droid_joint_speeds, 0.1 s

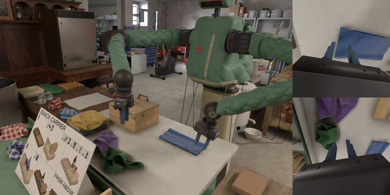R joints 92 14 -107 79 -85 73 -54, 857 76 181, 0 0 -100, -88 -47 0, 30. L joints 88 66 -124 124 71 -52 70, 550 319 43, 2 -18 -98, 15 -97 18, 38. Torso joints 783. Camera 1325 798 616, -60 -72 -35, -77 63 2

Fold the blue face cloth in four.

[-0.04, 0.00, -0.02, -0.01, -0.03, -0.04, 0.00, 0.73, -0.18, -0.13, -0.04, -0.13, -0.18, 0.16, 0.11, 0.65, 0.041]
